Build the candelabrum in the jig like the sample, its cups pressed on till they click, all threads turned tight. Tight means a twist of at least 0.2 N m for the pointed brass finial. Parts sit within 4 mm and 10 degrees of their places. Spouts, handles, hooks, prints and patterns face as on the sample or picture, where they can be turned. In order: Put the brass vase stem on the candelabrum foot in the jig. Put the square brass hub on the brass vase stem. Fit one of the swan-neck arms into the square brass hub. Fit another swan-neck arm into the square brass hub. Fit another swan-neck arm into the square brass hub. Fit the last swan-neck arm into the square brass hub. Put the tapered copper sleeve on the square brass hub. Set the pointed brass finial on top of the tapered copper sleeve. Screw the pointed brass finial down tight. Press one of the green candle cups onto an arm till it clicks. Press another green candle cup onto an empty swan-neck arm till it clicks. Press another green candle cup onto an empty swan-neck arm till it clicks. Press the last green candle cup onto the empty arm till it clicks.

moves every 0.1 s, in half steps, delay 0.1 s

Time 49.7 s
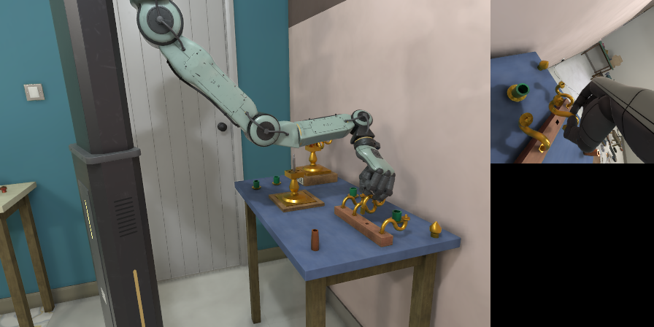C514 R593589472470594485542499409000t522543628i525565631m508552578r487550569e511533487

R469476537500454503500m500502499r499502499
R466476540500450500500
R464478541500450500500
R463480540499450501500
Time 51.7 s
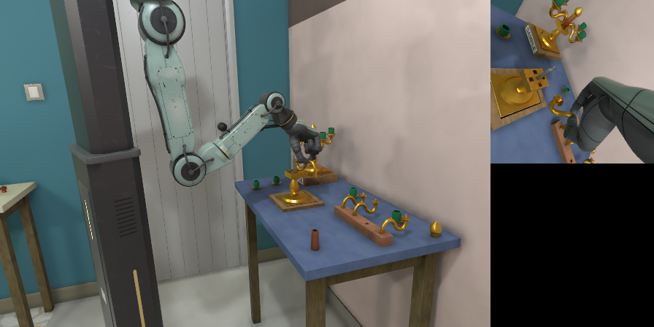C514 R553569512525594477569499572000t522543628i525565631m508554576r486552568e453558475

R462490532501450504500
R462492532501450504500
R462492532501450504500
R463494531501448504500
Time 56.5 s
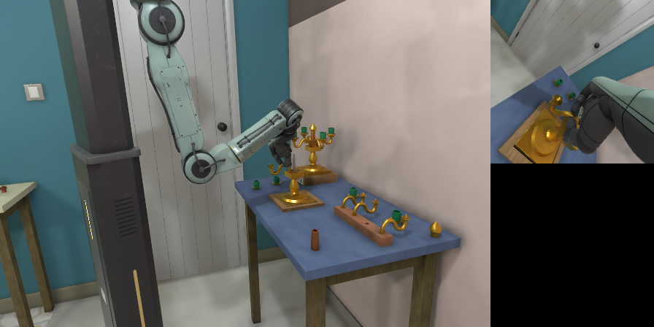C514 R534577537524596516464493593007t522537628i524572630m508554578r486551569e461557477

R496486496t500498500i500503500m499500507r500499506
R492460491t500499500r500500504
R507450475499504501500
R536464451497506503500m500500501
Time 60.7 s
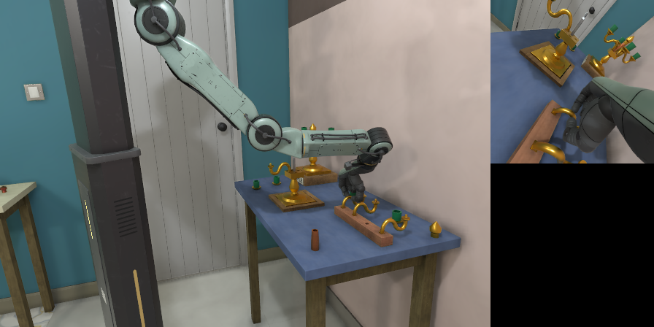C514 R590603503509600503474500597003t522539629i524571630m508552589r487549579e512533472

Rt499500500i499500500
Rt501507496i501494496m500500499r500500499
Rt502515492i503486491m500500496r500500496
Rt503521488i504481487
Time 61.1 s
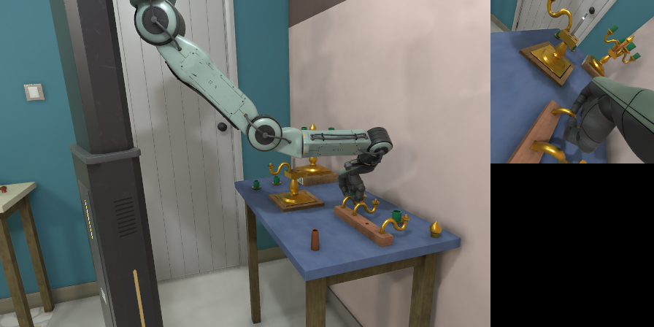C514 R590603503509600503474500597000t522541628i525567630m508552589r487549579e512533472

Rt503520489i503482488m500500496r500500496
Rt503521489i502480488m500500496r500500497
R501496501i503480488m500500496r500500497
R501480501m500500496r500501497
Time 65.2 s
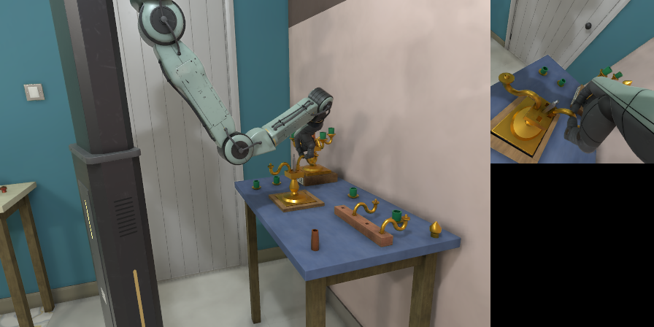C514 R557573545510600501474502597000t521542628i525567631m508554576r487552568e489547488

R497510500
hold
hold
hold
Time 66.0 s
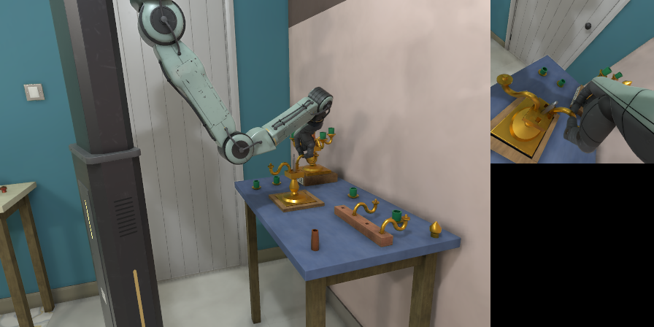C514 R557572546510600500474502597000t522542628i525567631m508554576r487552568e490546489

R502486514
R502492509
R501496504
R500498503
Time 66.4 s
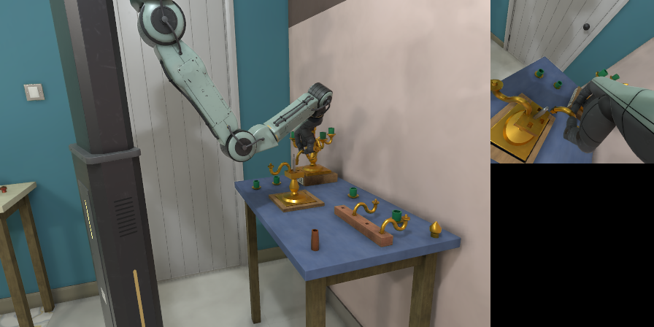C514 R558569549510600500474502597000t523542629i525567631m508554576r487552568e492545491

hold
hold
hold
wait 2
R500500500496496498500
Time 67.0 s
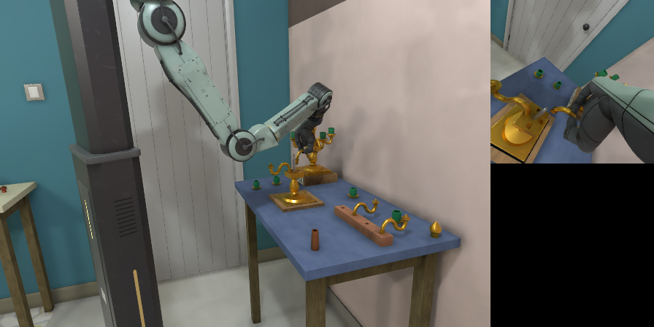C514 R558569549510600500474502597000t523542629i525566631m508554576r487552568e492545491

R500498500492490494500
R501498501490488493500
R500498500488488492500
R499498499490488493500
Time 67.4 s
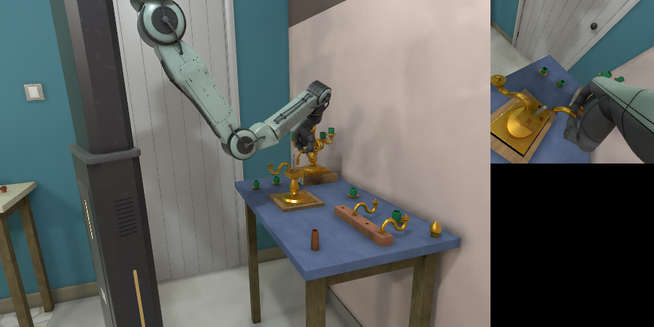C514 R558569549514599495467509594000t523542629i525566631m508554576r487552568e493544492

R500498500493492495500
R500498500496496498500
hold
hold
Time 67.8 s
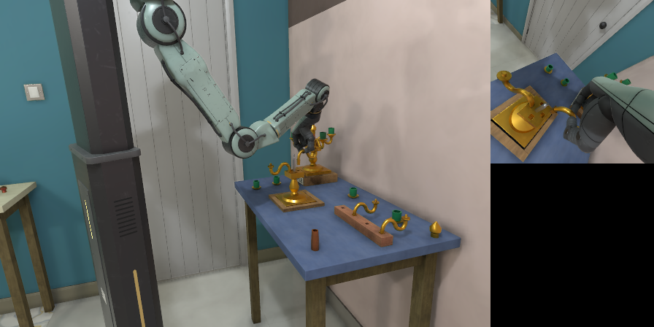C514 R558569549517598492463514592000t523542629i525566631m508554576r487552568e494543494

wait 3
R496502490500500497500
R495506480
R494508479500502497500
R494510481500502497500
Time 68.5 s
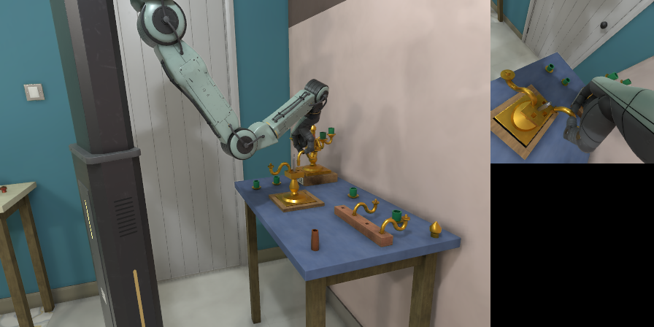C514 R558569546519598492463515592000t523542629i525566631m508554576r487552568e491545492

R498508489
R499508496t506522488
R500508500
R500506500
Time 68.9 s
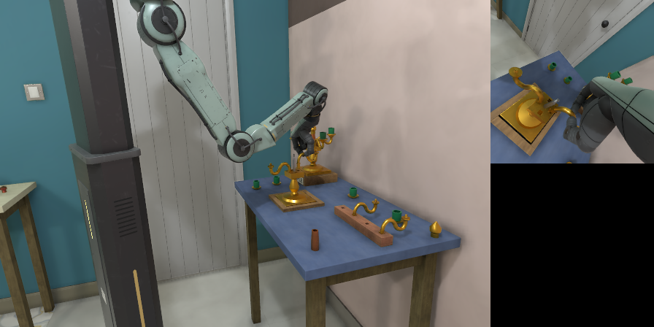C514 R557571544520598492464515592000t523542629i525566631m508554576r487552568e490546491

R500504500
R499506499
R501504499
R503502500
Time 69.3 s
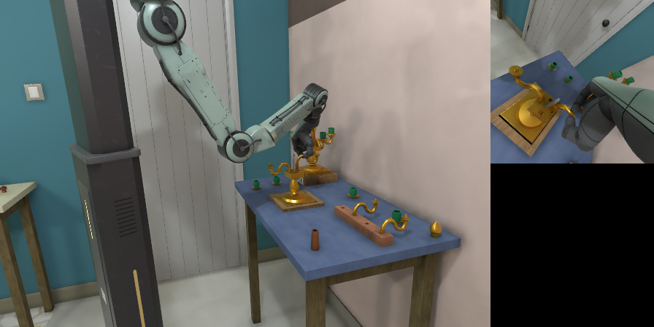C514 R557573544520598492464515592000t526542629i525566630m508554576r487552568e490546491

hold
R500502503t502522487
R498502504
R496502504
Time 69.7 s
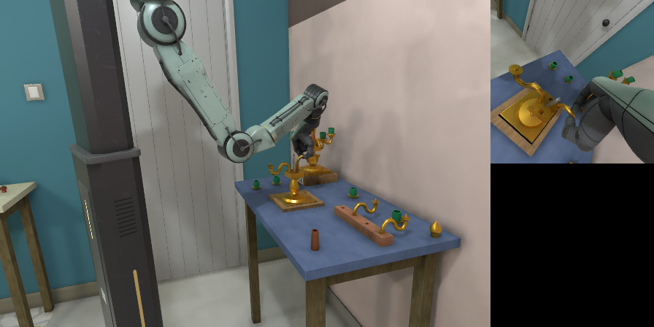C514 R557573544520598492464515592000t526542629i525566630m508554576r487552568e490546491

R494502500
R494502497
R499502496
R502502496
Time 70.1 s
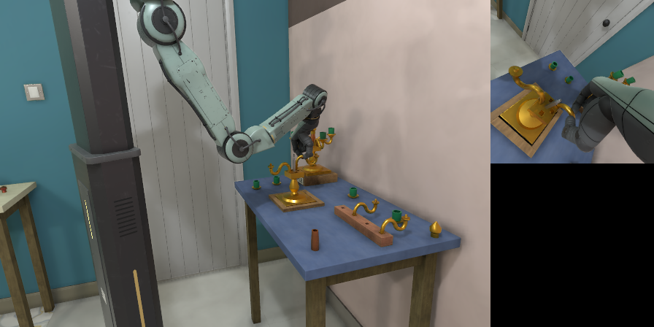C514 R556573544520598492464515592000t526542629i525566630m508554576r487552568e489546491

R504504496
R506504497
R504502502t501522487
R503502503
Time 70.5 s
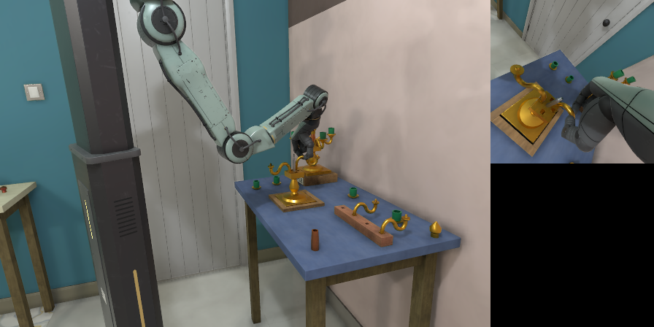C514 R557574544519598492464515592000t526542629i525566630m508554576r487552568e489546491

R500502503
R499504501
R497506500
R497508500
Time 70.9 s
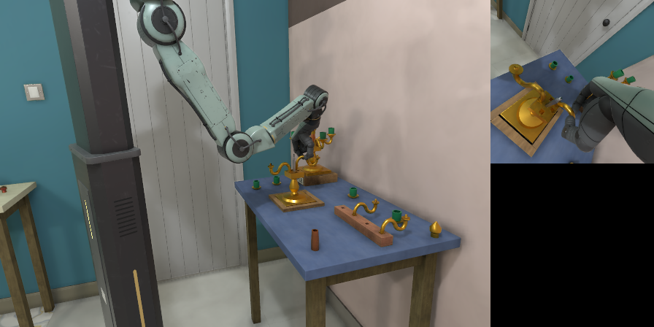C514 R557574544520598492464515592000t526542629i525566630m508554576r487552568e489546491

hold
Rt500522487
hold
hold
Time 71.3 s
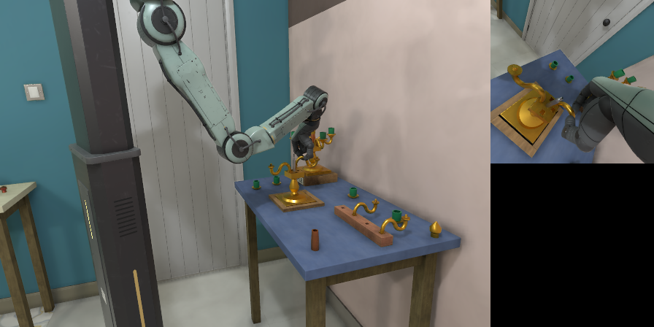C514 R557575544520598492464515592000t526542629i525566630m508554576r487552568e489546491

R501490504
R502476511
R505474517
R503482519
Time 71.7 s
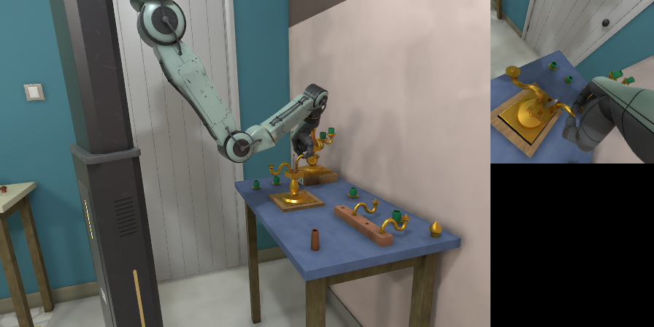C514 R558571546520598492464515592000t525542629i525566631m508554576r487552568e491545492

R502488514
R504492510
R503496506
hold
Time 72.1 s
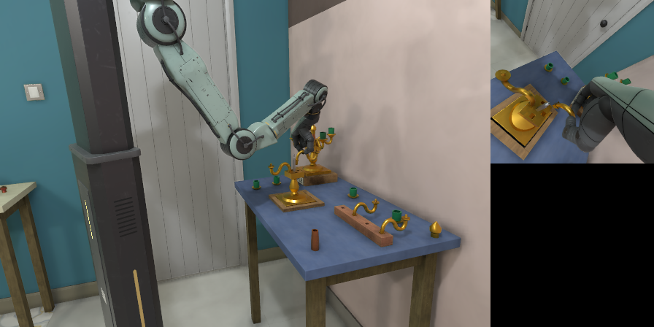C514 R558569549520598491464515592000t525542629i525566631m508554576r487552568e492544494

hold
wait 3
R500498497501506499500
R502494493500514497500
R500490489499524499500
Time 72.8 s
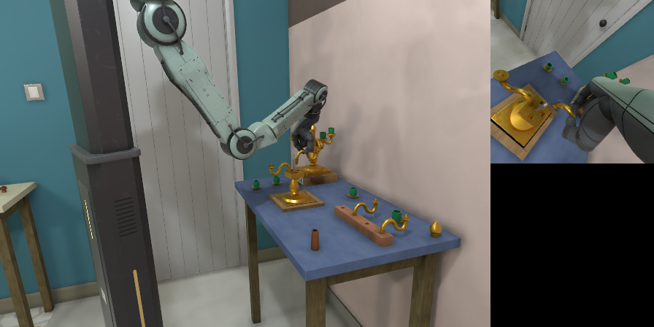C514 R558569548520598491467515593000t525542629i525566631m508554576r487552568e491545493

R502488487499530499500t500522486
R503490486497534497500
R504490483496534498500
R504490483496534498500
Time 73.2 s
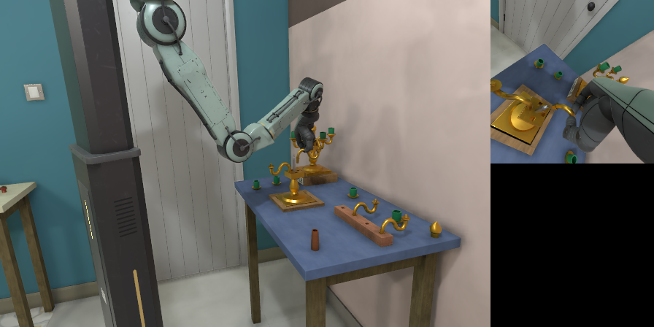C514 R559567546519597486487517598000t524542629i525567631m508554576r487552568e489546492

R502490482496536498500
R502492482496536498500
R502494482496536498500
R501494480496534498500
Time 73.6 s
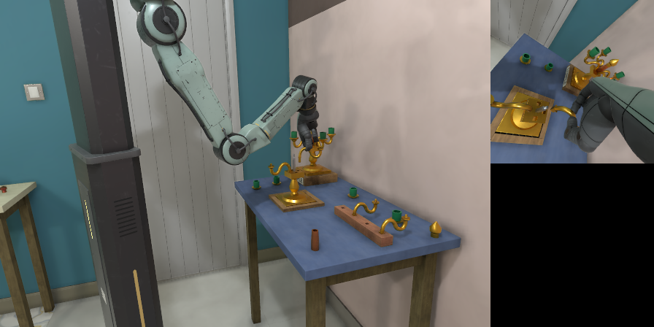C514 R559565541515597478514520597000t521542629i525567631m508554576r487552568e486548491

R501496477496534498500
R501498477496536498500
R501498477496536498500
R502500476496534501500
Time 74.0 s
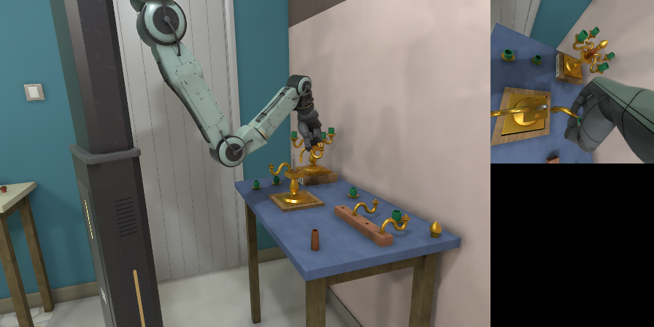C514 R560564536509596472540522589000t521542629i525567631m508554576r487552568e483549491

R503500473496534501500
R503502473496536501500
R500504476496536501500
R495506477497534503500
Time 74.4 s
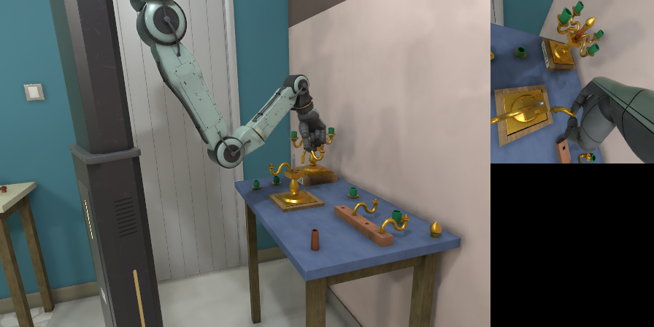C514 R560564530500595469563524574000t521542629i525567631m508554576r487552568e482550490

R490510480497530503500t505521487i504480486
R481514485497522503500
R475514493497514503500
R479510501499508501500
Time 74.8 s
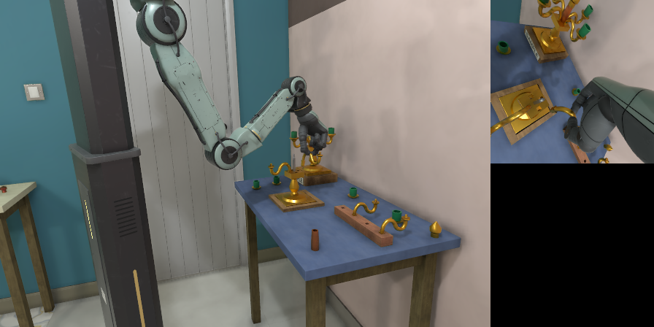C514 R557567526490594468577527558000t521542629i525567631m508554576r487552568e479551489

R487506501
R496504501
hold
R500500500
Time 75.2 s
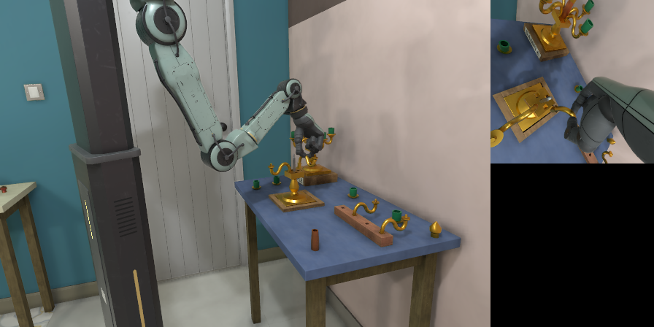C514 R554569526489594468579528555000t521542629i525567631m508554576r487552568e476552489

hold
hold
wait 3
R499498501504504499500
R500498503511510498500
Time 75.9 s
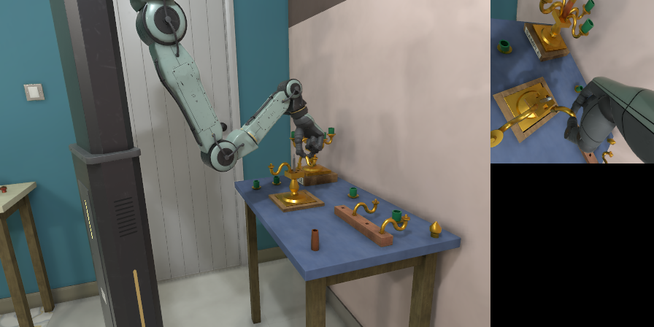C514 R554568526489594469580527554000t521542629i525567631m508554576r487552568e476552489

R500500503513512496500
R500500500513512496500
R500500500513508496500
R500500503509506498500
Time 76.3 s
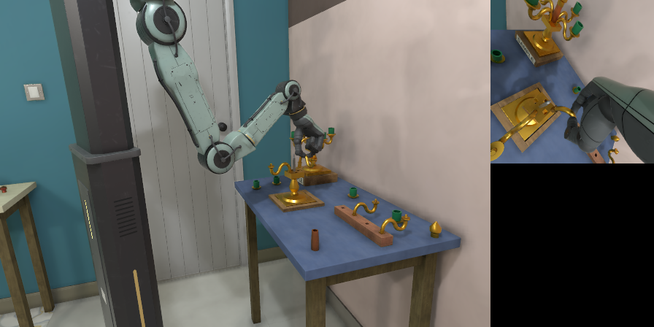C514 R554569527489597479584521550000t521542629i525567631m508554576r487552568e474553487

R499500501504504499500
hold
hold
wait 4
R490502501499502499500
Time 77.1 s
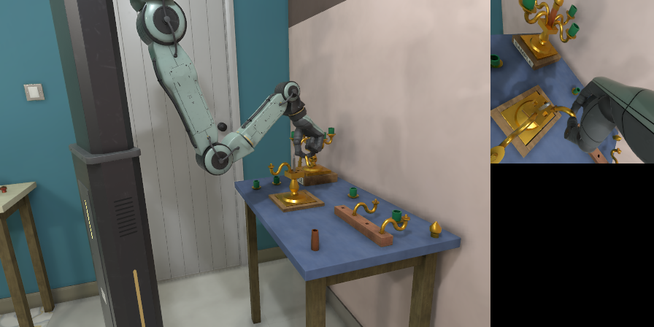C514 R554569527489598482585518549000t521542629i525567631m508554576r487552568e472553486

R483504502
R480508502497502497500
R480510502497502497500
R487508501
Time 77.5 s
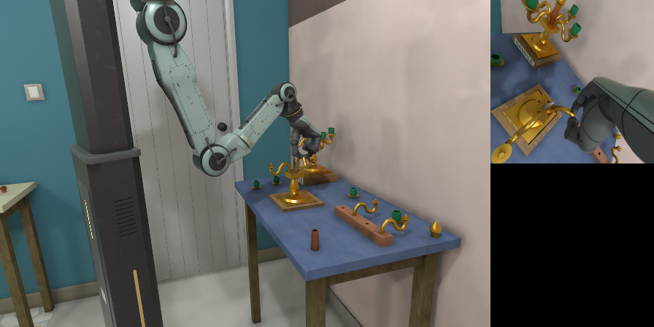C514 R551570527490598481586518547000t521542629i525567631m508554576r487552568e469554485

R497506500
R500506500
R500506500
R500506500
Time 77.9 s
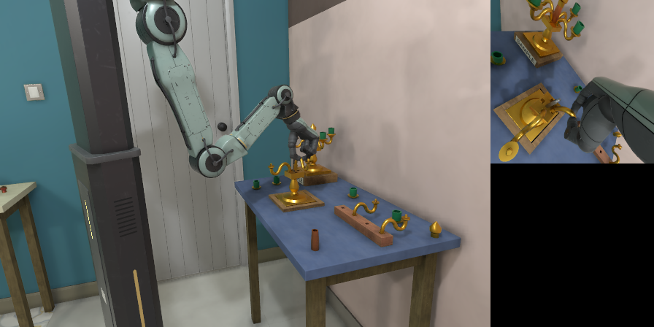C514 R549572527491598481587518547000t521542629i525567631m508554576r487552568e467555484

R500506500
R499504499
R499502499
R501502499t506521487
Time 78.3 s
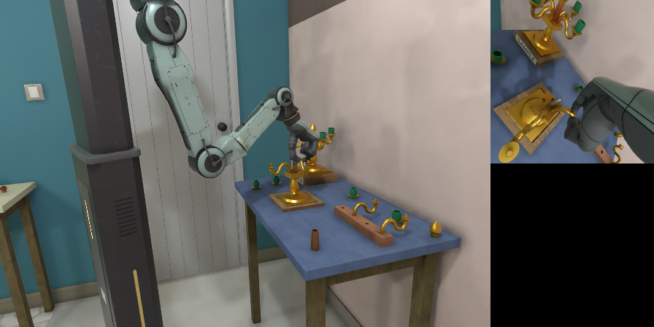C514 R549573527491598481587518547000t521542629i525567631m508554576r487552568e466555484

R504502499
R503500500
R501500504
R500500506
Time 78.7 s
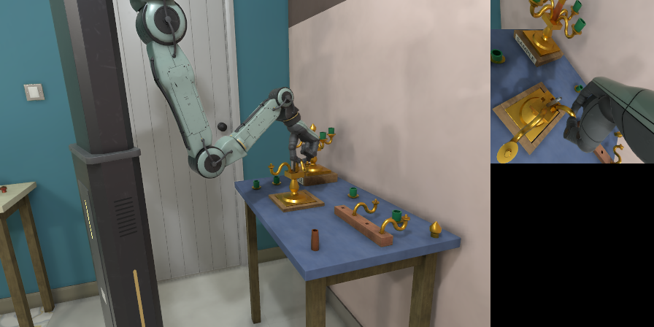C514 R550573527491598481587518547000t523542629i525567631m508554576r487552568e467555484

R497500506
R494502503
R493502498
R496502496
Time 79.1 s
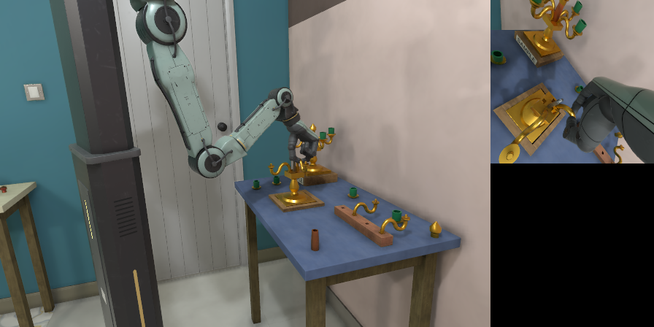C514 R549574528491598481587518547000t524542629i525566631m508554576r487552568e466555484

R500502494
R503502494
hold
R503502500
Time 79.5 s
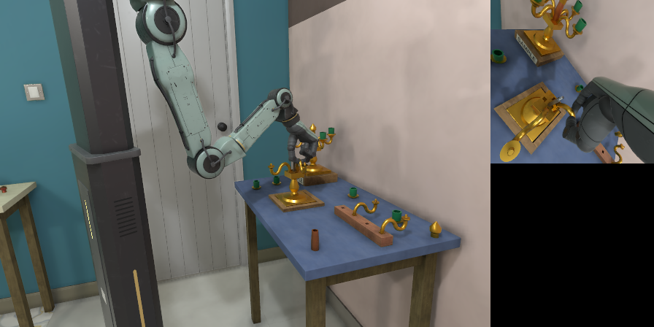C514 R549574527491598481587517547000t524542629i525566631m508554576r487552568e466555483

R503502503
R500504503
R500508503
hold
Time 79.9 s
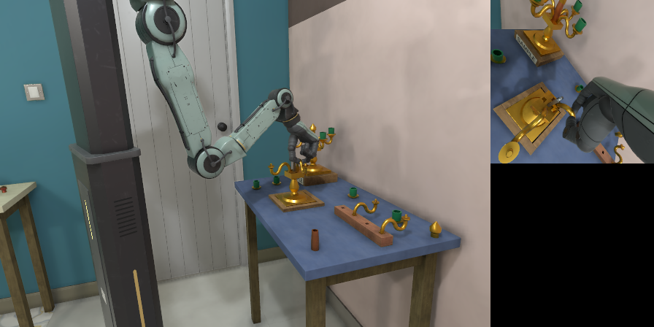C514 R549574527491598481587517547000t524542629i525566631m508554576r487552568e466555483

hold
hold
R504486499
R510474496
